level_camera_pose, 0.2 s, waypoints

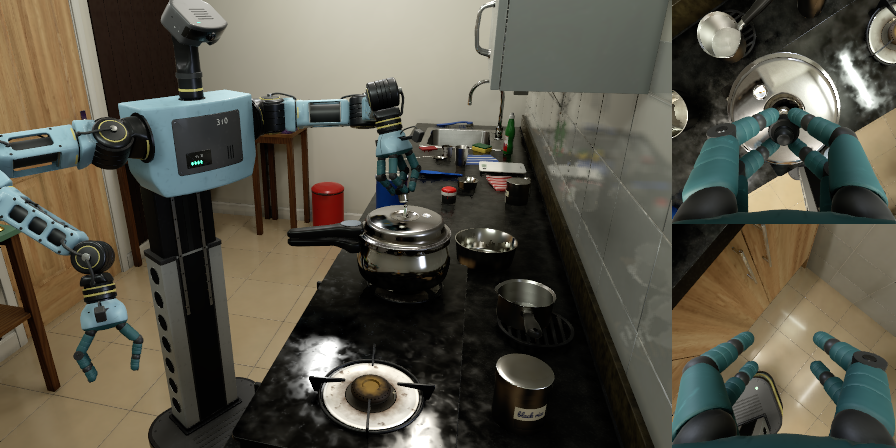R -444 636 809, 18 90 -40, -91 0 -41, 61, tips 19 -39 131, 19 38 131, -19 38 131, -19 -38 131. L 150 382 1135, 21 95 -23, -74 0 -67, 8, tips 19 11 130, 19 -13 130, -19 -12 130, -19 12 130. Base. Camera 735, 0 38 92, 100 1 0
R389659452518590460409500459061t500500500i500500500m500500500r500500500 L538596534521595477426500433008t500500500i500500500m500500500r500500500 B500500500

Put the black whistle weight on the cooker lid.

Rt500499500m500499500r500499500 L538597533521595477426500433000t499492497i501512495m501513495r501488494
